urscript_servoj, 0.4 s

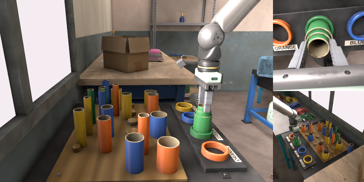R joints -8 20 1 117 0 43 10, 470 75 114, 0 1 -100, 0 -100 -1, 40. Torso joints 469. Base. Camera 723 696 363, -4 -95 -30, -100 4 0
servoj([-0.1450, 0.3446, 0.0253, 2.0454, 0.0043, 0.7538, 0.1697])
rq_move(162)
set_torso([0.469])
set_base([0.000, 0.000, 0.0000])

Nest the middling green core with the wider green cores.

servoj([-0.1449, 0.3415, 0.0254, 2.0448, 0.0045, 0.7573, 0.1695])
rq_move(127)
